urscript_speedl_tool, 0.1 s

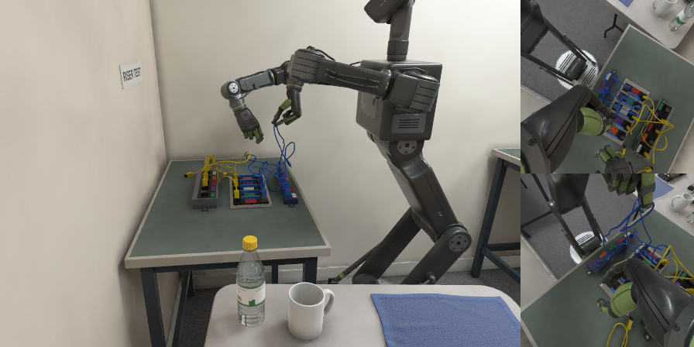R -20 376 1441, 19 86 48, 48 34 -81, 31, tips 15 24 124, 23 70 125, 6 69 126, -10 40 66, -21 39 60. L 60 285 1293, -73 68 -2, -62 -65 43, 0, tips 15 -37 125, 17 -51 126, 6 -45 63, -10 -43 56, -22 -42 51. Base. Camera 553, 0 35 94, 100 1 0

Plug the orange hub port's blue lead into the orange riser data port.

speedl(in_tool([0.000, 0.000, 0.000, 0.00, 0.00, 0.00]), a=5) # right
rq_move(174) # right
set_thumb([0.000, 0.000, 0.000]) # right
set_index([0.000, 0.000, 0.000]) # right
set_middle([0.000, 0.000, 0.000]) # right
set_ring([0.000, 0.000, 0.000]) # right
set_little([0.000, 0.000, 0.000]) # right
speedl(in_tool([0.010, 0.004, 0.011, -0.01, -0.02, 0.28]), a=5) # left
rq_move(255) # left
set_thumb([0.000, 0.000, 0.000]) # left
set_index([0.000, 0.000, 0.000]) # left
set_middle([0.000, 0.000, 0.000]) # left
set_ring([0.000, 0.000, 0.000]) # left
set_little([0.000, 0.000, 0.000]) # left
set_base([0.000, 0.000, 0.00])
